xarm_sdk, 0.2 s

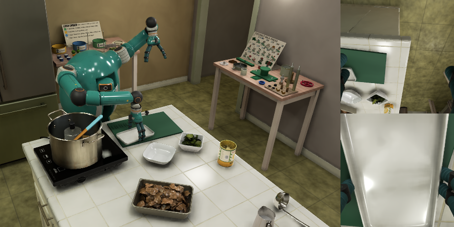R 506 -147 30, -1 0 -100, 96 -28 -1, 109, tips 0 -65 146, 12 61 147, -12 61 147. L 278 310 306, 28 -11 -95, 35 94 0, 126, tips 0 75 145, 12 -74 146, -12 -74 146. Base. Camera 1594 -1388 1115, -49 71 -50, 80 59 6
right.set_servo_cartesian([505.9, -147.2, 30.4, -179.6, 0.1, 73.8])
right.set_gripper_position(737)
right.move_thumb(0.0, -65.3, 146.1)
right.move_index(11.5, 61.0, 147.0)
right.move_middle(-11.5, 61.1, 147.1)
left.set_servo_cartesian([278.4, 309.6, 306.1, -179.9, 17.7, 159.8])
left.set_gripper_position(850)
left.move_thumb(0.0, 74.9, 145.2)
left.move_index(11.5, -73.9, 146.3)
left.move_middle(-11.5, -73.9, 146.4)
base.move(0.0, 0.0, 0.0)

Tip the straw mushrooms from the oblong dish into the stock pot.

right.set_servo_cartesian([505.9, -147.3, 29.5, -179.4, 0.1, 73.8])
right.set_gripper_position(646)
right.move_thumb(0.0, -62.9, 146.6)
right.move_index(11.5, 59.1, 147.5)
right.move_middle(-11.5, 59.1, 147.6)
left.set_servo_cartesian([278.4, 309.3, 306.2, -179.9, 17.7, 159.8])
left.move_thumb(0.0, 74.4, 145.1)
left.move_index(11.5, -73.8, 146.4)
left.move_middle(-11.5, -74.5, 146.4)
base.move(0.1, 0.0, 0.0)
